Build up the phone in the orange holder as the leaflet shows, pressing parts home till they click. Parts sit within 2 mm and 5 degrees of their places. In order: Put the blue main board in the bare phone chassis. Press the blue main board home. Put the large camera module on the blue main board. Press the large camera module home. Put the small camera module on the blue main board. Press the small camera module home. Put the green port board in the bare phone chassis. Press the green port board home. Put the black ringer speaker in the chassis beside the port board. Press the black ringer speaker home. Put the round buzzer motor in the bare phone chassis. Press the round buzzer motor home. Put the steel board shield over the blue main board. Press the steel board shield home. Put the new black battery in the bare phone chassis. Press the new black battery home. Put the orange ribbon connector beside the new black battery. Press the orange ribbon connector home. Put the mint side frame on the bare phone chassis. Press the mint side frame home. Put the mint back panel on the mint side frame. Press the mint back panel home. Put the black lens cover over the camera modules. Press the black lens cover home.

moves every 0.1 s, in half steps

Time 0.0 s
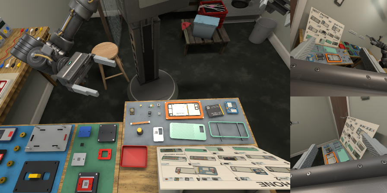C558 R466579320595507470470498405110e380611387 L617578387450507414418463544110e641611495

hold
B500500495
B500500482
B500500464
R496500500 L496498499 B500500448
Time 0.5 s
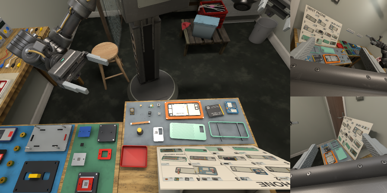C558 R455579323593507463463498407110e376611394 L611578379444507417422463550110e642611488

L495498496 B500500438
R496500501 B500500434
R498500501 B500500436
B500500442
B500500453
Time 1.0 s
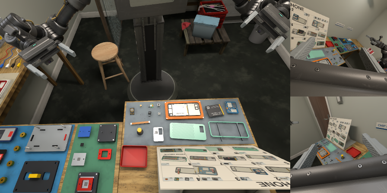C558 R421579337582507443443498418110e361611425 L586578355426507433435463567110e642611454

B500500469
R504500498 L502500502 B500500486
R506498496 L504502502
hold
hold
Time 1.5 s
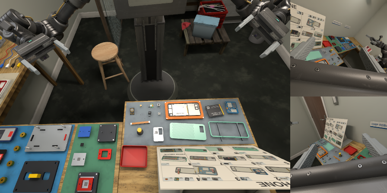C558 R417579340579507440440498420110e359611432 L582578352424507436438463569110e641611446

L500498500
hold
hold
hold
L503514484502494498500
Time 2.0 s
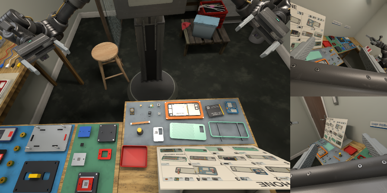C558 R417579340579507440440498420110e359611432 L582578352424507435438463569110e641611446

L502532466504488496460
L505556446506482494460
L507574436509476490460
L511588437511474487460
L515594443513472485472
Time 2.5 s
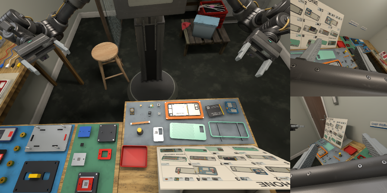C558 R417579340579507440440498420110e359611432 L584596337439518423423464553072e636616442

L517602451515472483500
L518604461515474481500e468532492
L520608471517476479500e470530498
L523610481519476477500e472528503
L527610489519478475500
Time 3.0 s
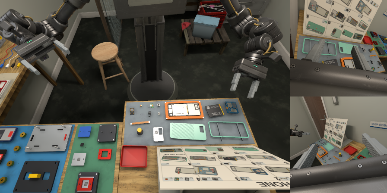C558 R417579340579507440440498420110e359610432 L589625328463540416408474528066e628624440

L526606497519480475500
L528602505519480475500
L529600514519482475500
L529592520517484475500
L529578522517486477500e479520519
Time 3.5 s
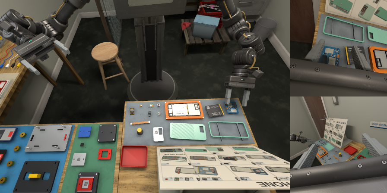C558 R417579340579507440440498420110e359611432 L596650330486558420401492511066e623629444

L521556519513490485500
L513536513509494488500
L506518506504496494500
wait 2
L500498500
hold
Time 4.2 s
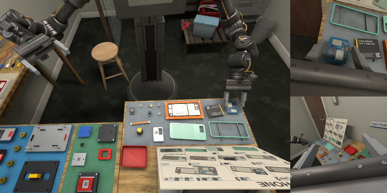C558 R417579340579507440440498420110e359610432 L599658333496565424400500505066e621631446

hold
L498506498
L496512496
L496514498
L498514500
L500508500
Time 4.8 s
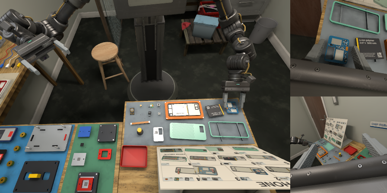C558 R417579340579507440440498420110e359610432 L599661332496565424400500505066e619632447

hold
hold
L500500500500502500486
hold
hold
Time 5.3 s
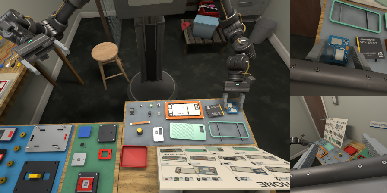C558 R417579340579507440440498420110e359610432 L599662332495565424400500506057e619632447

hold
hold
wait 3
L498486500
L490474499500498500500
L464468498
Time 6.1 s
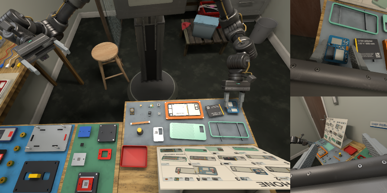C558 R417579340579507440440498420110e359610432 L598659332496565424400500506054e620632446

L436470499500498500500e469518476
L418474496500496500500
L406482495500496500500
L402492497500496500500
L404496497500496500500
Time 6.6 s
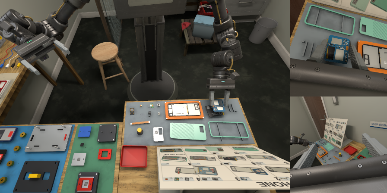C558 R417579340579507440440498420110e359610432 L576653331498565424400500502054e608638439

L404500495500496500500
L406504495e492494458
L420510498498498500500e511478445
L440514499498496500500
L464516500
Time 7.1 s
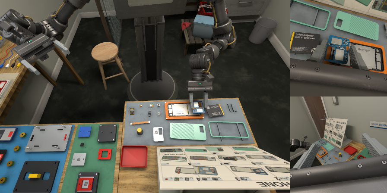C558 R417579340579507440440498420110e359610432 L553655330501564423400500499054e606635427

L484516501
L492510502
hold
L500500500
hold
hold
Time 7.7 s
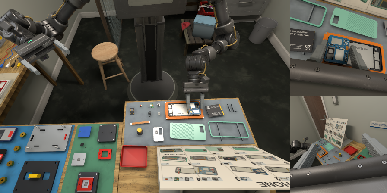C558 R417579340579507440440498420110e359611432 L551657330501564423400500499054e606634424

L500506500
L500512500
L500510500
hold
hold
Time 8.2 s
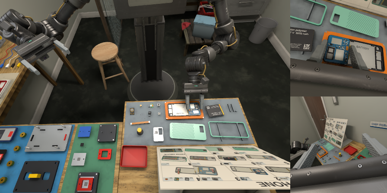C558 R417579340579507440440498420110e359611432 L551659330501564423400500499054e606634424

L500500500500500502505
hold
hold
hold
L500498502
L500494502
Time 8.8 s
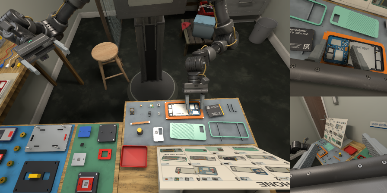C558 R417579340579507440440498420110e359611432 L551659331500564423400499499059e606635425

L500494500
hold
hold
hold
L500500492500500500471
L501500484
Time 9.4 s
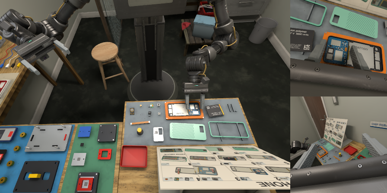C558 R417579340579507440440498420110e359611432 L551658330500564423400499499059e606635425

hold
hold
L502504500
L502510500
L502512500
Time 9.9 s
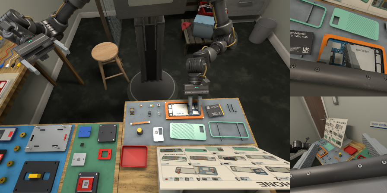C558 R417579340579507440440498420110e359611432 L551659328500564423400499499030e605635425

L500512502
L500508502
hold
hold
hold
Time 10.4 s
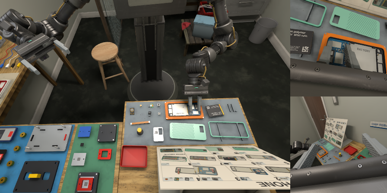C558 R417579340579507440440498420110e359611432 L551660329500564423400499499030e605635425

L490490503
L472476507
L443472509500500500500
L419480516500500500494e479454399
L413488519e460440378
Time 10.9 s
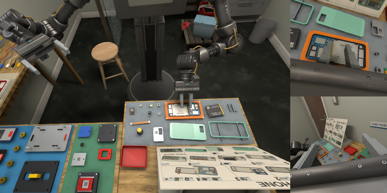C558 R417579340579507440440498420110e359611432 L538655331500564423400499499029e603629411

L413496521
L411500521
L409504523
L409506523502498498500
L419510522
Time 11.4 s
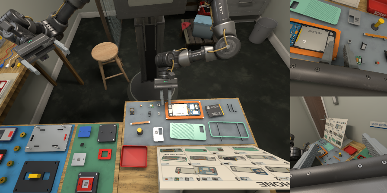C558 R417579340579507440440498420110e359611432 L514655336501564423400500498024e584611382

L441514517
L467518510
L488514505
L498508502
hold
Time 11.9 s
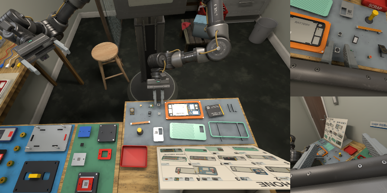C558 R417579340579507440440498420110e359611432 L507659338501564423400500498024e575612382

L500500500
hold
L500506500500502500500
L500514500500502500497
L500516502
